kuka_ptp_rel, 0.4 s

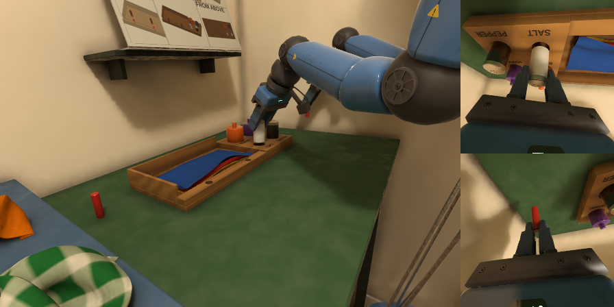R joints 19 -3 119 7 -85 -13, 498 -330 117, 52 -4 -85, 8 100 0, 13. L joints -37 11 95 -13 -73 22, 543 -74 92, 56 -15 -81, 26 97 0, 33. Torso joints 683. Base. Camera 170 531 249, 59 -74 -33, -79 -61 -6

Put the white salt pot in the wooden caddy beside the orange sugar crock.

R: GRIP(7.6)
L: PTP_REL {A1 -0.02, A2 -0.15, A3 -0.35, A4 -0.05, A5 0.48, A6 0.14}
L: GRIP(24.8)
